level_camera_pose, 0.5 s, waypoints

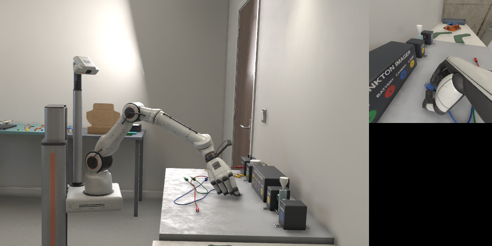R 263 501 1684, 53 85 3, 3 2 -100, 13, tips 24 42 155, 25 91 156, 9 61 104, -14 56 90, -30 56 83. Base. Camera 507, 0 11 99, 100 -3 0
R566625671553585503503502400013t500500500i500500500m500500500r500500500l500500500 B500500500

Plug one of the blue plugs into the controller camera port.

R561620673m500500502r500501504l501500501
